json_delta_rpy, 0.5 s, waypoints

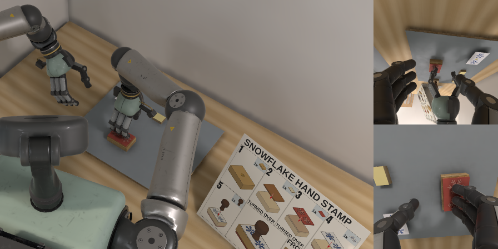R 600 21 60, -1 0 -100, -97 24 1, 58, tips 0 -39 145, 23 37 147, 0 37 147, -23 37 146. L 589 184 144, -10 -56 -82, 98 -19 1, 69, tips 0 44 145, 23 -43 146, 0 -42 147, -23 -42 147. Base. Camera -543 -383 1603, 61 12 -78, 32 -94 10

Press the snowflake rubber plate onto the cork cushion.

{"right": {"position": {"x": 12.0, "y": -3.0, "z": -13.0}, "rotation": {"roll": 0.0, "pitch": -0.2, "yaw": 0.0}, "thumb": {"thumb_x": 0.0, "thumb_y": -0.3, "thumb_z": 0.0}, "index": {"index_x": 0.0, "index_y": 0.0, "index_z": 0.1}, "middle": {"middle_x": 0.0, "middle_y": -0.9, "middle_z": 0.1}, "ring": {"ring_x": 0.0, "ring_y": -0.2, "ring_z": 0.4}}, "left": {"position": {"x": -1.2, "y": 0.2, "z": 1.2}, "rotation": {"roll": 0.0, "pitch": -0.1, "yaw": 0.0}, "grip": 0.54, "thumb": {"thumb_x": 0.0, "thumb_y": -0.3, "thumb_z": 0.0}, "index": {"index_x": 0.0, "index_y": -0.3, "index_z": 0.0}, "middle": {"middle_x": 0.0, "middle_y": 0.1, "middle_z": 0.3}, "ring": {"ring_x": 0.0, "ring_y": 0.6, "ring_z": 0.0}}, "base": {"forward": 0.0, "left": 0.2, "turn_left": 0.0}}
